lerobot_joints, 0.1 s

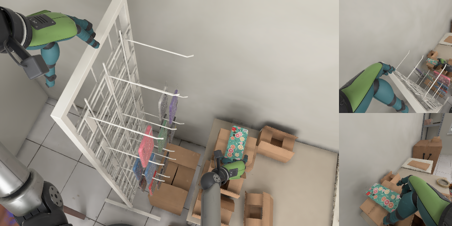R joints 68 -9 -100 45 -160 44 -42, 714 169 306, 36 58 -73, 86 -51 1, 66, tips 15 -8 124, 15 102 125, 6 43 74, -10 40 66, -22 39 60. L joints 10 144 43 71 120 -112 36, 294 356 1036, 0 0 -100, -91 -42 0, 96, tips 15 12 123, 21 -106 124, 4 -106 125, -13 -107 122, -28 -104 102. Camera 308 -30 1551, 19 36 -91, 89 -45 1
{"right_j1.pos": 68.5, "right_j2.pos": -9.0, "right_j3.pos": -100.3, "right_j4.pos": 45.0, "right_j5.pos": -159.9, "right_j6.pos": 44.1, "right_j7.pos": -41.9, "right_grip.pos": 68, "right_thumb_x.pos": 15.1, "right_thumb_y.pos": -8.2, "right_thumb_z.pos": 123.9, "right_index_x.pos": 15.0, "right_index_y.pos": 101.7, "right_index_z.pos": 124.7, "right_middle_x.pos": 6.0, "right_middle_y.pos": 43.3, "right_middle_z.pos": 74.0, "right_ring_x.pos": -9.7, "right_ring_y.pos": 39.7, "right_ring_z.pos": 65.9, "right_little_x.pos": -21.6, "right_little_y.pos": 39.2, "right_little_z.pos": 59.7, "left_j1.pos": 10.2, "left_j2.pos": 144.2, "left_j3.pos": 42.8, "left_j4.pos": 70.9, "left_j5.pos": 120.4, "left_j6.pos": -112.1, "left_j7.pos": 35.5, "left_grip.pos": 100, "left_thumb_x.pos": 15.0, "left_thumb_y.pos": 11.9, "left_thumb_z.pos": 123.1, "left_index_x.pos": 21.1, "left_index_y.pos": -105.6, "left_index_z.pos": 124.2, "left_middle_x.pos": 4.0, "left_middle_y.pos": -106.2, "left_middle_z.pos": 125.3, "left_ring_x.pos": -12.6, "left_ring_y.pos": -106.9, "left_ring_z.pos": 121.5, "left_little_x.pos": -28.2, "left_little_y.pos": -104.4, "left_little_z.pos": 102.2}

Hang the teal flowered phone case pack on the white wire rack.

{"right_j1.pos": 67.6, "right_j2.pos": -10.1, "right_j3.pos": -100.5, "right_j4.pos": 42.1, "right_j5.pos": -160.4, "right_j6.pos": 42.9, "right_j7.pos": -41.6, "right_grip.pos": 69, "right_thumb_x.pos": 15.1, "right_thumb_y.pos": -8.6, "right_thumb_z.pos": 124.8, "right_index_x.pos": 14.8, "right_index_y.pos": 102.5, "right_index_z.pos": 124.8, "right_middle_x.pos": 5.9, "right_middle_y.pos": 43.0, "right_middle_z.pos": 74.5, "right_ring_x.pos": -9.8, "right_ring_y.pos": 39.8, "right_ring_z.pos": 66.5, "right_little_x.pos": -21.5, "right_little_y.pos": 39.3, "right_little_z.pos": 59.6, "left_j1.pos": 10.2, "left_j2.pos": 144.2, "left_j3.pos": 42.8, "left_j4.pos": 70.9, "left_j5.pos": 120.4, "left_j6.pos": -112.0, "left_j7.pos": 35.5, "left_grip.pos": 100, "left_thumb_x.pos": 15.0, "left_thumb_y.pos": 11.9, "left_thumb_z.pos": 123.1, "left_index_x.pos": 21.1, "left_index_y.pos": -105.6, "left_index_z.pos": 124.2, "left_middle_x.pos": 4.0, "left_middle_y.pos": -106.2, "left_middle_z.pos": 125.3, "left_ring_x.pos": -12.6, "left_ring_y.pos": -106.9, "left_ring_z.pos": 121.5, "left_little_x.pos": -28.2, "left_little_y.pos": -104.4, "left_little_z.pos": 102.2}
